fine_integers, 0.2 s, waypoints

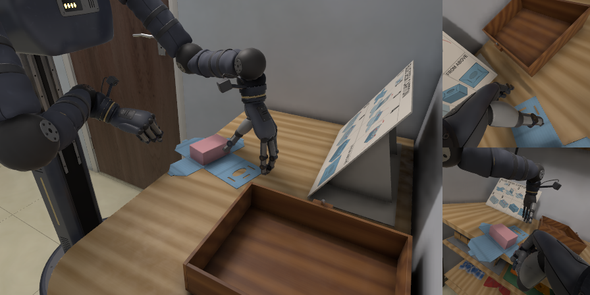R 270 34 69, 31 36 -88, 95 -3 32, 0, tips 21 44 80, 17 48 125, 6 43 74, -10 40 66, -22 39 60. L 533 27 81, -39 6 -92, -85 35 38, 92, tips 51 -11 124, 23 -118 119, 3 -118 124, -13 -112 120, -28 -103 103. Base. Camera 698 -604 478, -30 81 -51, 94 34 0
26962,3399,6856,-21022,-21690,-7552,0,2102,4395,8024,1724,4823,12469,579,4318,7440,-972,4043,6606,-2237,3865,5979,53287,2722,8058,15869,-23299,-3953,9162,5070,-1114,12396,2250,-11766,11885,345,-11786,12374,-1267,-11192,12022,-2813,-10267,10323,0,0,0

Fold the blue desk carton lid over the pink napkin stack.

26967,3399,6858,-21025,-21695,-7554,0,2067,4369,7994,1728,4765,12456,577,4317,7428,-982,4008,6623,-2227,3898,5945,53289,2707,8057,15870,-23301,-3958,4236,6575,-9491,7960,2700,-14454,9565,453,-15087,10438,-1672,-13864,10402,-3796,-12016,8892,0,0,-1
